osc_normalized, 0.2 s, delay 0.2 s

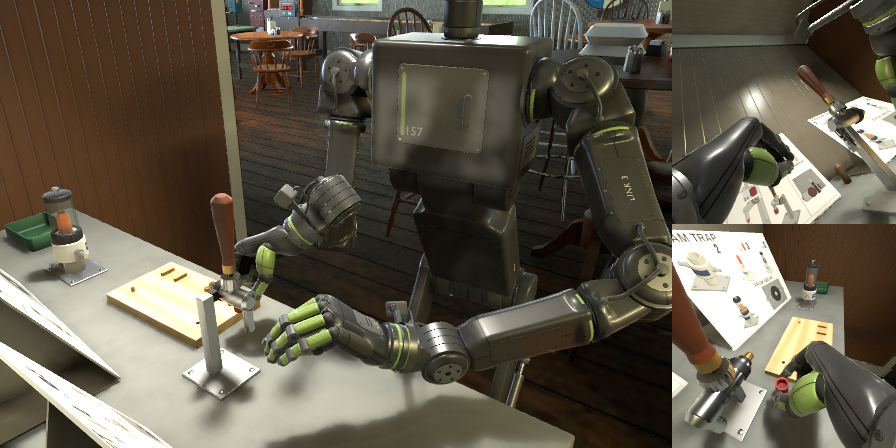R 461 -172 928, 58 -1 -81, -2 -100 0, 7, tips 15 31 124, 15 61 126, 7 45 63, -10 43 56, -22 42 50. L 565 -13 970, 65 -69 -32, -22 23 -95, 0, tips 15 -41 124, 21 -51 125, 4 -50 125, -12 -51 122, -28 -53 109. Base. Camera 979 357 1393, -76 -50 -42, -54 84 -2

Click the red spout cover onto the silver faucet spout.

[0.075, 0.150, -0.023, -0.010, -0.002, 0.013, 1.00, 0.000, 0.013, -0.006, 0.000, -0.010, -0.006, 0.000, 0.000, 0.000, 0.000, 0.000, 0.000, 0.000, 0.000, 0.000, 0.000, 0.000, 0.000, 0.000, 0.000, 0.000, 1.00, 0.000, 0.000, 0.000, 0.000, 0.000, 0.000, 0.000, 0.000, 0.000, 0.000, 0.000, 0.000, 0.000, 0.000, 0.000, 0.000, 0.000, 0.000]
